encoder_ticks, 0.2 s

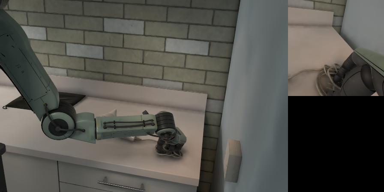R joints 66 19 72 39 -69 -26, 458 -449 23, 27 33 -90, 79 -62 0, 11, tips 19 35 149, 20 79 150, 8 52 90, -14 49 80. Torso joints 761. Camera -589 -576 671, 91 19 -37, 23 -97 4
2795,2264,2867,2487,1268,1751,11,19,35,149,20,79,150,8,52,90,-14,49,80,761

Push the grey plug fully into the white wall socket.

2806,2312,2786,2524,1227,1661,10,19,36,149,20,77,150,8,52,90,-14,48,80,761
